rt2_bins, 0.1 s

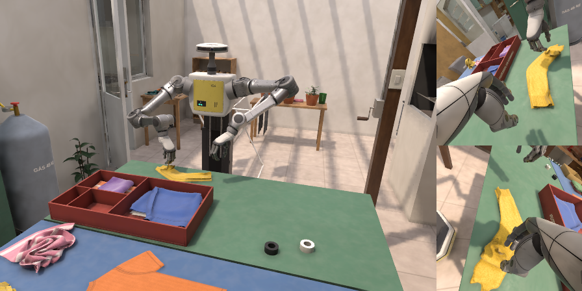R 555 -105 882, -15 -28 -95, 45 84 -32, 31, tips 15 27 134, 25 74 135, 6 75 136, -11 75 132. L 579 230 952, 0 0 -100, -71 70 0, 31, tips 15 -27 134, 25 -74 135, 6 -75 135, -11 -75 131. Base. Camera 2098 689 1595, -90 -28 -34, -30 95 2

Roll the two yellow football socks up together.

0 123 119 129 140 121 128 171 128 127 128 128 128 128 128 128 128 128 128 128 128 128 128 128 128 128 178 128 128 128 128 128 128 128 128 128 128 128 128 128 128 128
